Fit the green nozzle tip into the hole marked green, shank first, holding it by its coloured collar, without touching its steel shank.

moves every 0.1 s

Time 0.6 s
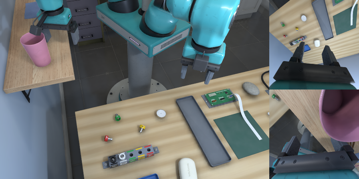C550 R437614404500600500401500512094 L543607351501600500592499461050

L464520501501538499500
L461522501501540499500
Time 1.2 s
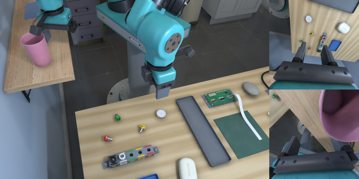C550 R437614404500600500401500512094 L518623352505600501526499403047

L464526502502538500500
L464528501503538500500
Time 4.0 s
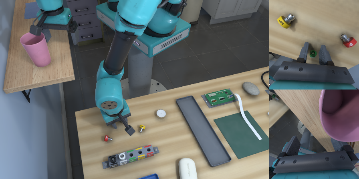C550 R437614404500600500401500512094 L487677356511599509409514461034

hold
L500500500500500500466
hold
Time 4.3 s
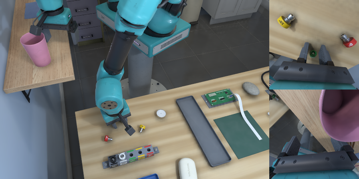C550 R437614404500600500401500512094 L487677356511599509409514461029

hold
hold
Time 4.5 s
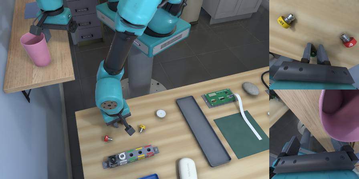C550 R437614404500600500401500512094 L487677356511599509409514461021

hold
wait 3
L500497500
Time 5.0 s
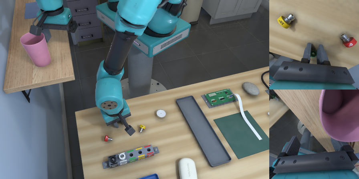C550 R437614404500600500401500512094 L487677356511599509409514461020

L500494499499501501500
L500489498498503503500
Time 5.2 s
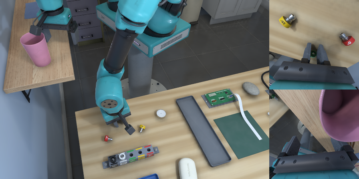C550 R437614404500600500401500512094 L487676356510599508408512462020

L500485496498506506500
L499481492496512511500
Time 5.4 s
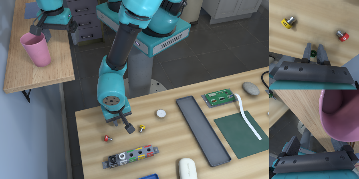C550 R437614404500600500401500512094 L487672355505600505406506468020

L499480488495518516500
L499481486493523520500
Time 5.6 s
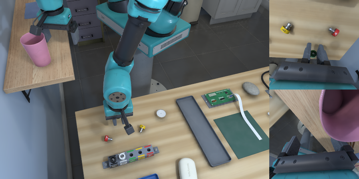C550 R436614404500600500401500512094 L487667352492600501402492483020

L500483484491527522500
L501484482490528522500
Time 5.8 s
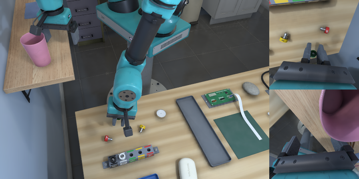C550 R436614404500600499401500512094 L487664348476597497403476505020

L501485481489527522500
L502487481488526521500
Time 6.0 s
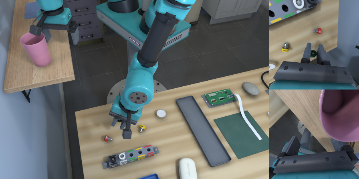C550 R437614404500600499401500512094 L487661345464593495409466521021

L503487480486526521500
L503489480485526521500
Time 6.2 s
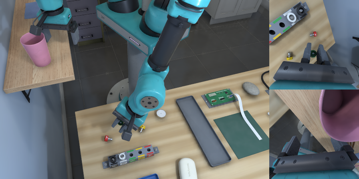C550 R437614404500600499401500512094 L488658340446584495425454548021

L504491481484527520500
L505493481484526520500
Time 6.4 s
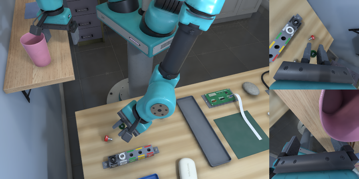C550 R437614404500600499401500512094 L489656336434575497443452567021

L506493481483526520500
L507495482481526520500
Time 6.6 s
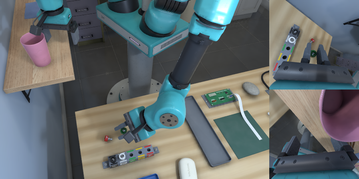C550 R437614404500600499401500512094 L490655333426567501459454579021

L508497482480527520500
L509501483480527520500
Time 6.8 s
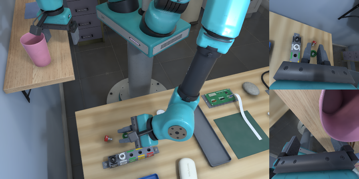C550 R437614404500600499401500512094 L492654328416554510489466593021

L509504484481526519500
L509508485482524518500
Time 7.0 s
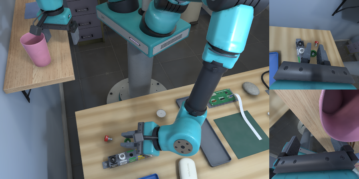C550 R437614404500600499401500512094 L493654326413546517506476597021

L508511488484521516500
L506512492488516513500
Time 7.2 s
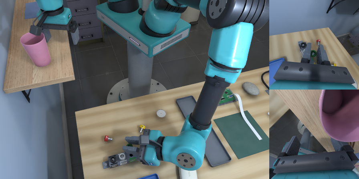C550 R437614404500600499401500512094 L496657323411537528528493596021

L504512495492511509500
L501509497496506504500
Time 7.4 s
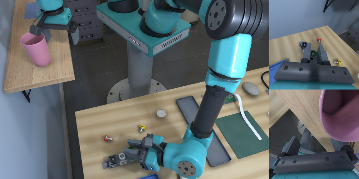C550 R437614404500600499401500512094 L497660322412533533535499594020

L500506499499502501500
hold
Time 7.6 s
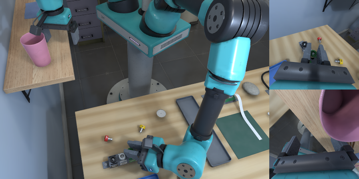C550 R437614404500600500401500512094 L496661322412533533535500594020

hold
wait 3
L500501501
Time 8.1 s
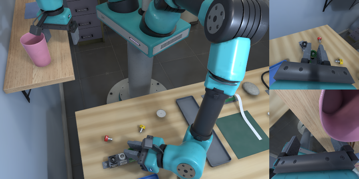C550 R437614404500600500401500512094 L496661322412533533535500594020

L501502502
L502503502499500500500
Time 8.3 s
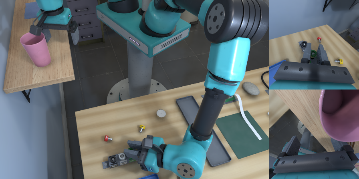C550 R437614404500600500401500512094 L496661322412533533535500594020

L502504501
L501504501
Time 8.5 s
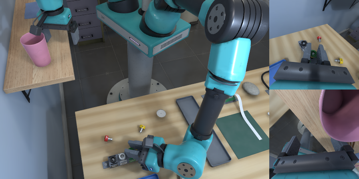C550 R437614404500600500401500512094 L497662322412533533535501594020

L500505500
L500505500
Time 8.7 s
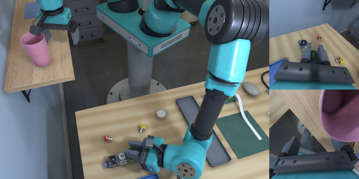C550 R437614404500600500401500512094 L497663323412533533535501594020

L500505500
L500505500
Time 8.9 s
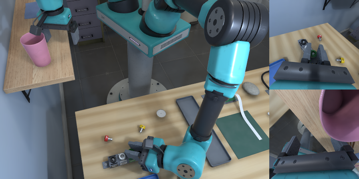C550 R437614404500600500401500512094 L497664323412533533535501594020

L500506500
L500506500
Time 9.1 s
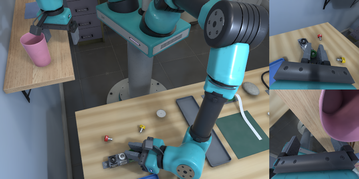C550 R437614404500600500401500512094 L497665323412533533535501594020

L500505500
L500505500
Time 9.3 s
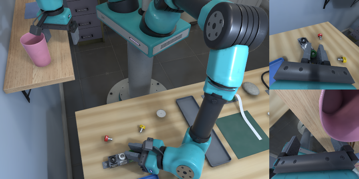C550 R437614404500600500401500512094 L497666323412533533535501594020

L500506500
hold
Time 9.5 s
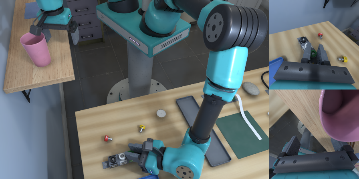C550 R437614404500600500401500512094 L497668323412533533535501594020

hold
L500501500500500499500
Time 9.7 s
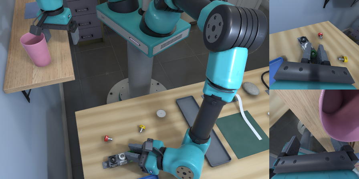C550 R437614404500600500401500512094 L497668323412533533535501594020

hold
hold
L500500500500500500500
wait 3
